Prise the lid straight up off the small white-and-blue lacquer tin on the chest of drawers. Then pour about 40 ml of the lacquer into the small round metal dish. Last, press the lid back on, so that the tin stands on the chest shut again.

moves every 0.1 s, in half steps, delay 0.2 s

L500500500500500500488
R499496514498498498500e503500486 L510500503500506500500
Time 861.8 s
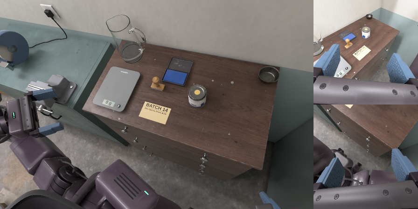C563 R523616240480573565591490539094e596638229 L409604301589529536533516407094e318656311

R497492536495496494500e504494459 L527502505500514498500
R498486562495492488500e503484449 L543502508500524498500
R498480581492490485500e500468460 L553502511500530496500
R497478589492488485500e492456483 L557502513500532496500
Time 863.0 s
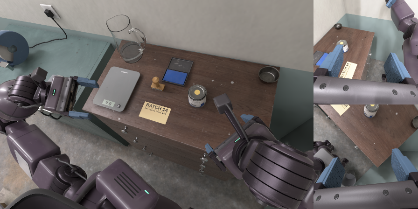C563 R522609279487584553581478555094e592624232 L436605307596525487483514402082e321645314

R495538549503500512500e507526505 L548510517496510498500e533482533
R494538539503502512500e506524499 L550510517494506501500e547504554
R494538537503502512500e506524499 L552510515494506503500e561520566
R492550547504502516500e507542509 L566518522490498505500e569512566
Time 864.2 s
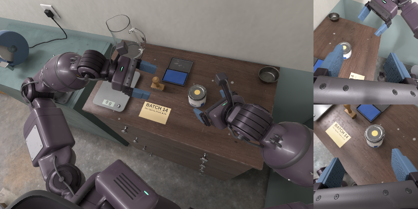C563 R517642316461567563584498554094e596647237 L475621327589543483482499402082e354638339

R493548555522498516500 L542538556505492528500e556486517
R496532541515498513500 L528528541504494520500
R495520527511498509500 L519516528503494514500
R497512514 L509512513
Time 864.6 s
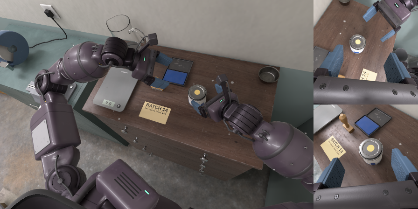C563 R515654328453551572583500555094e595660238 L485630340579561490488499401082e368636345

R501508506502500502500
hold
hold
L500498500
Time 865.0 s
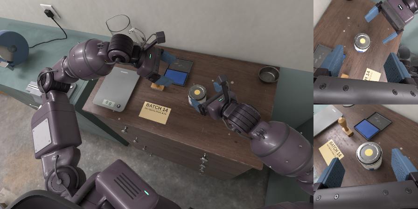C563 R515656331450547573583500556094e594665239 L487632343576564492490500401082e372635345

Re502492500
R498500502e505470493
Re509446487
R498498498e508436483
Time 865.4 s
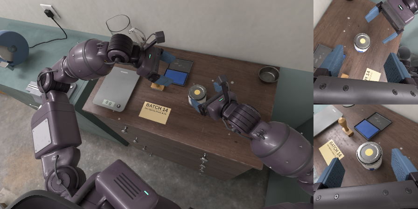C563 R515656331451547573583500556094e595664239 L487632343576564492490500401082e372635345

Re506440483
R500502502e503446488
Re501448488
R498498498e499450490
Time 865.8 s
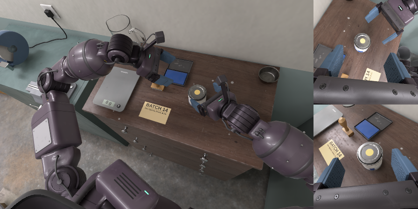C563 R515656331451547573583500556094e596653236 L487632343576564492490500401082e372635346

Re497452490
Re497456492
Re495456492
Re495462494
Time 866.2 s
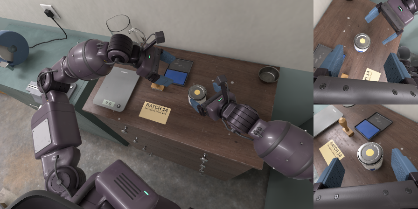C563 R515656331451547573583500556094e596643234 L487632343576564492490500401082e372635345

Re495460492
Re494466497
R498500500e494466497
Re492466499
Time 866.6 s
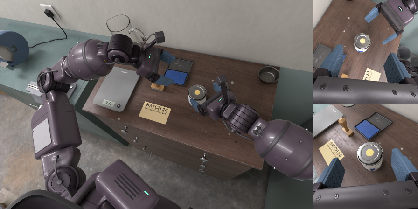C563 R515656331451547573583500556094e595635232 L487632342576564492490500401082e372635345

R500500500e492464497
Re492472499
hold
hold
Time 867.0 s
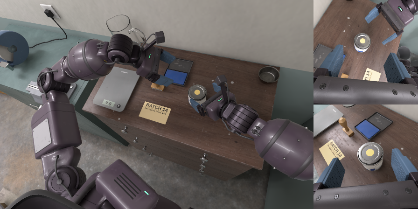C563 R515656331451547573583500556094e594628232 L487632343576564492490500401082e372635345

hold
hold
hold
R498502500
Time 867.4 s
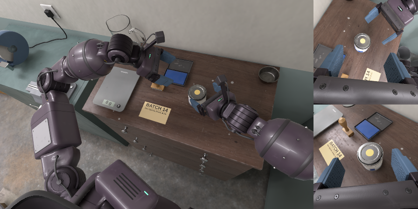C563 R515656331451547573583500556094e593626232 L487632343576564492490500401082e372635345

R497518506504500502500
R495538515509500507500
R494552521513500511500
R492556523517500512500
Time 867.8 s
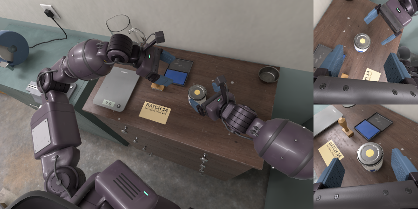C563 R514658332450545574583500556094e593627232 L487632342576564492490500401082e372635345

R487560527517500510500
R485562532515500511500
R485552532513500509500
R485538528509500507500
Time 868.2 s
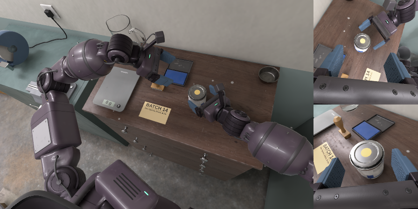C563 R512670337447533578583500556094e595640237 L487632342576564492490500401082e372635345

R488520519506500503500
R491512511e495538511
R499506506
hold
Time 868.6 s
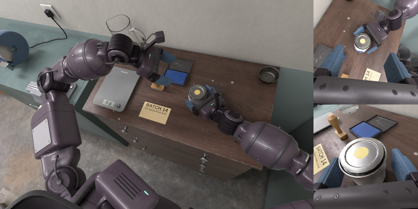C563 R509677342446526580583500556094e594656243 L487632342576564492490500401082e372635345

hold
hold
R500500498
R500502500
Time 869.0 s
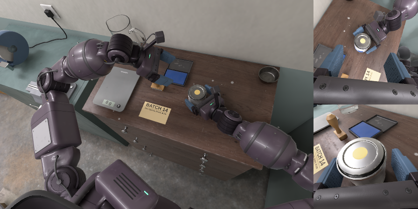C563 R509677342446526580583500556094e594658243 L487632342576564492490500401082e372635345

R498506500500502500500
R496506500502502502500
R496506498e498528500
R498504500e500522498
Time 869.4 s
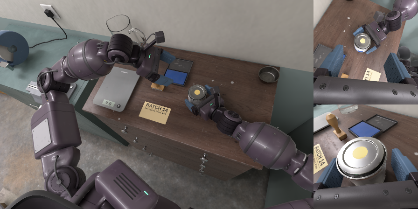C563 R509678342446526580583500556094e594659243 L487632342576564492490500401082e372635345

Re500512500
hold
hold
hold
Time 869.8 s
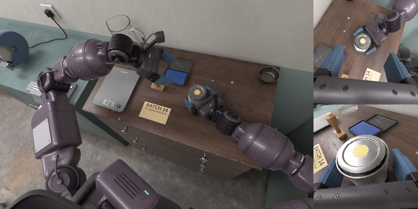C563 R508679342446525580583500556094e594663243 L487632342576564492490500401082e372635345

R500500500500500500460 L518516498
R500500500500500500460 L540534496
R502502500500500500460 L562556494
L574564495
R500498500500500500460 L578568492
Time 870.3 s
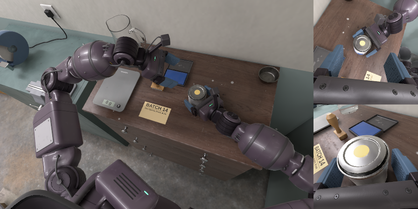C563 R508679342446525580583500556090e594663243 L492636342576564492490500401082e375636346

R500498500500500500460 L578566492e563522510
R500498500500500500490 L564556494
R500500500500500500490 L546542496
R500498498500500500490 L528524497
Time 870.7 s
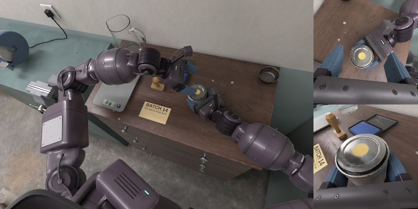C563 R509679342446525580583500556071e594663243 L507650341576564492490500401082e387642349

L516516498
R500500500 L508506499
hold
hold
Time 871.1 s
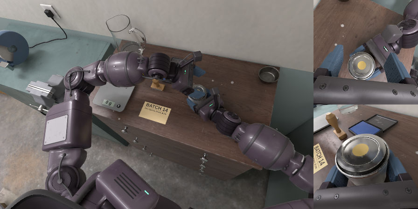C563 R509679342446526580583500556071e594663243 L513655340576564492490500401082e393644350

hold
hold
hold
hold
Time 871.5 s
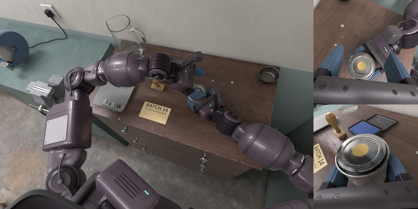C563 R509679342446526580583500556071e594663243 L513655340576564492490500401082e394644350

L498514500
L496528500
L494538503
L494538503
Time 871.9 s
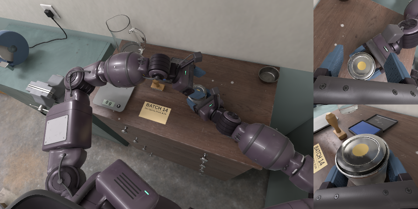C563 R509679342446526580583500556071e594663243 L512656340576564492490500401082e393645350

L496532500
L498526500
L500516500
L500512500500502500500
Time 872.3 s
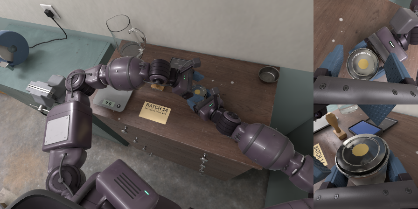C563 R509679342446526580583500556071e594663243 L512663340576564492490500401082e392649350

hold
hold
L500500500
hold
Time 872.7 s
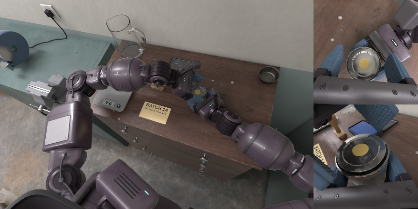C563 R509679342446526580583500556071e594663243 L511665340576564491489500401082e391650350

hold
L500500500500500500460
L500500500500500500460
L500500500500500500460
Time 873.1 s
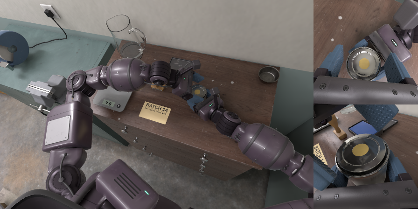C563 R509679342446526580583500556071e594663243 L512665340576564491489500401082e391650350

hold
L500500500500500500460
L500500500500500500490
L500500500500500500490
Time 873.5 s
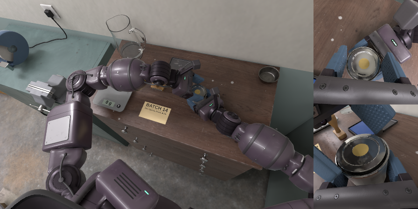C563 R509679342446526580583500555071e594663243 L512665340576564491489500401069e391650350

L500500500502500500490
hold
hold
L500500500500500500500
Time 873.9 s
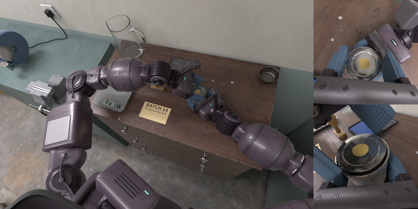C563 R509679342446525580583500556071e594663243 L512665340576564492489500401069e391650350

hold
hold
L500482500
L500464500
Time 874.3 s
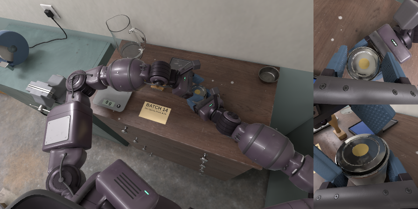C563 R509679342446525580583500556071e594663243 L511665340576564492489500401069e391650350

L500446500
L496448498
L482458502
L462468504e465478495
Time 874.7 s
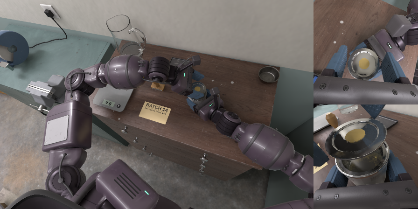C563 R509679342446526580583500556071e594663243 L511658340576564492489500401069e392647350

L434476506
L416480508
L416488508
L433492509
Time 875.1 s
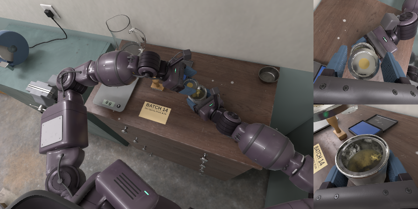C563 R509679342446525580583500556071e593663243 L502652341576564492489500401069e385643349

L456492504
L474496503
L488498501
hold
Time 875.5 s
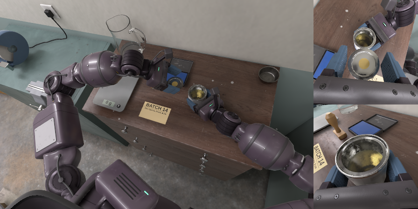C563 R509679342446526580583500556071e593663243 L490650342576564492489500401069e372643347

hold
hold
hold
R500482500
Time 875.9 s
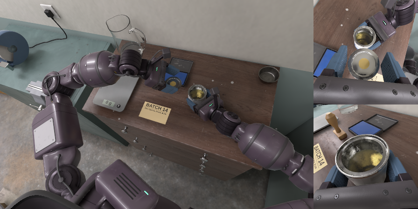C563 R509679342446526580583500556071e593663243 L489650343576564492489500401069e370643346

R504466500500502500500
R524458500498514500500
R548464499496526498500
R564478500494534499500e511488471
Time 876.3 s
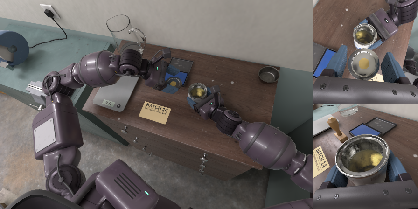C563 R509674342447526581584500555071e594661243 L489650343576564492489500401069e371643346

R568488501494536501500
R570496501494536501500
R570496501494536499500
R570494499494538499500e504490482
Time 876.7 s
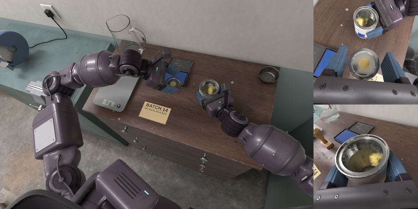C563 R522670342467529590594502534071e596658238 L489650343576564492489500401069e371643346

R570496499494538499500e504488483
R570496499494538501500e503488486
R572498499494538501500e503490488
R570494499494538499500
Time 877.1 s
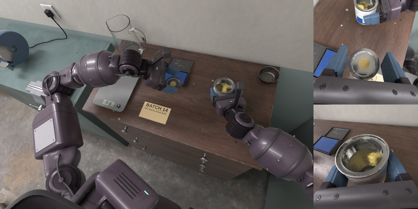C563 R536669342491533594600502508071e597657233 L489650343576564492489500401069e371643346

R570496497494536499500
R570496499494536499500
R570496497494538501500
R570494497494538501500
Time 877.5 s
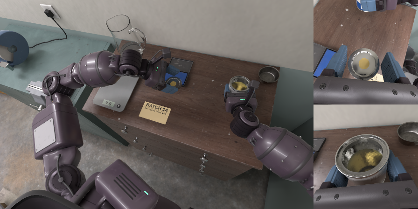C563 R551669341516537592598502483071e597655231 L489650343576564492489500401069e371643346

R568496495494536501500e498490504
R558496496494530499500e499490506
R546496496496526498500e499492506
R530498497496518498500
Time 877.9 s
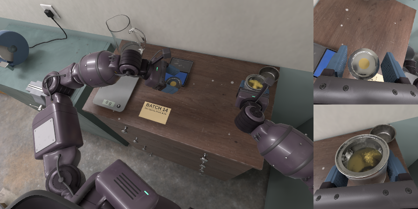C563 R565668341538540583591501458071e597655232 L489650343576564492489500401069e371643346

R520498498498510500500
R510500499500504500500
R504500500
hold
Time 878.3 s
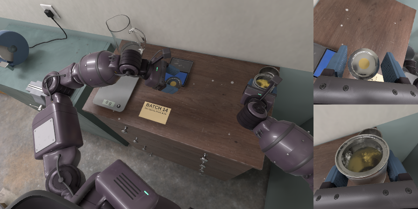C563 R570667340547542578586500448071e597653232 L489650343576564492489500401069e371643346

hold
R505498508494500503500
R513498515487500507500
R520496522481500512500
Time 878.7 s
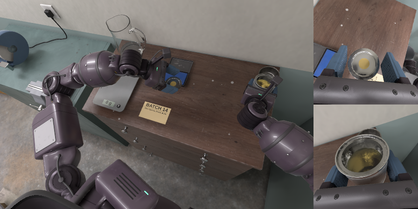C563 R571667340547542578585500448071e597653232 L489650343576564492489500401069e371643346

R524496524477500514500
R522494524477500514500
R520494524479500512500
R516494521475500514500
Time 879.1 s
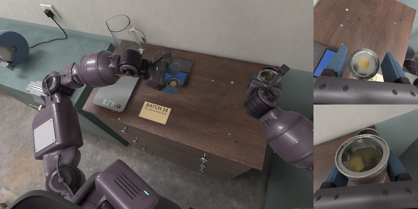C563 R575667344543556571585500448071e596652236 L489650343576564492489500401069e371643346

R512492517471498517500
R507494511469500517500
R505502506469500517500
R502510502468500517500
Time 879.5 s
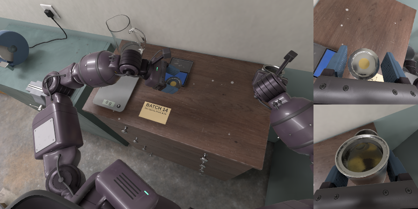C563 R578666348536572559586500448071e594651242 L489650343576564492489500401069e371643346

R500512500468500519500
R498510500470500519500
R498506498470500519500
R500506498468500517500
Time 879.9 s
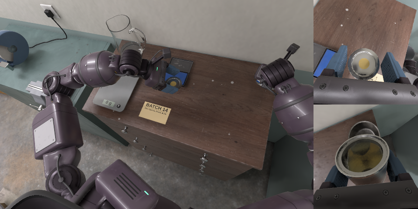C563 R578668349526587542585500448071e592650249 L489650343576564492489500401069e371643346

R498504498469500517500
R498502498481500510500
hold
hold
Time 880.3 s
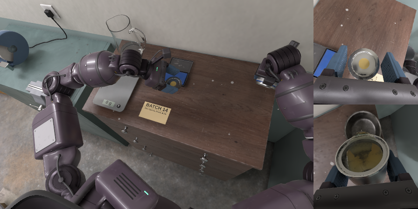C563 R578669348514596522585500448071e588650256 L489650343576564492489500401069e371643346

hold
hold
hold
hold
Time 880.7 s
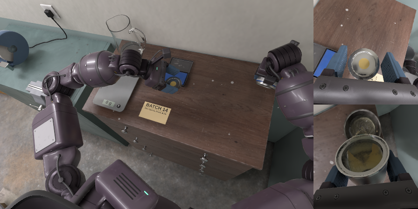C563 R578669348514597521585499448071e588650257 L489650343576564492489500401069e371643346

R500498500502500500500
R500498502512500495500
R502496502523500488500
R502494502530500481500
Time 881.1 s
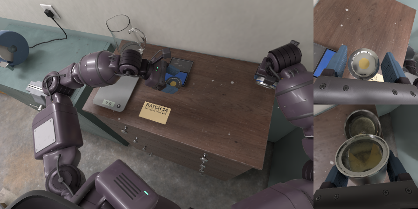C563 R578669348514596522585499448071e588650257 L489650343576564492489500401069e371643346

R502490502532500481500
R500490500532500481500e516496462
R500488500532500483500e516494462
R498488498532500483500
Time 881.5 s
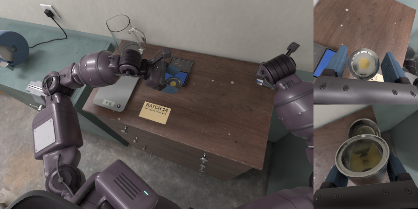C563 R578667349526588541585499448071e591650251 L489650343576564492489500401069e371643346

R498492496530500481500
R495498490532500481500
R492506485532500481500
R486506477531500483500
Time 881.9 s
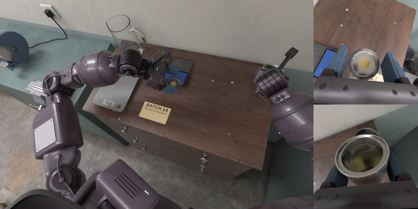C563 R578665348537572559585499448071e594650244 L489650343576564492489500401069e371643346

R483502473527500485500
R475498468529496485500
R465498469529492485500
R446500479523480490500
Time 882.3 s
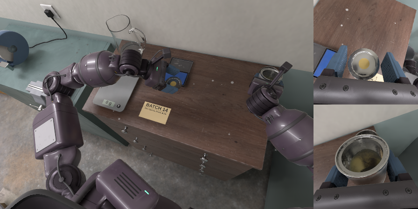C563 R575666344544554572585500448071e596652236 L489650343576564492489500401069e371643346

R431504493516470494500e503500486
R426506501510464499500
R424504503506462501500
R424504503506460501500
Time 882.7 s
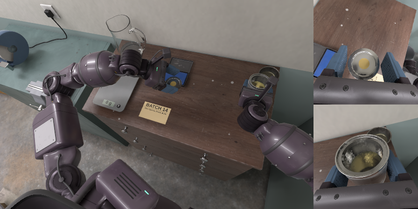C563 R564667340535539585593501462071e597653230 L489650343576564492489500401069e371643346

R424506503506460499500
R424506503506462499500
R424504503506462501500e497508510
R424504501508460501500e497506510
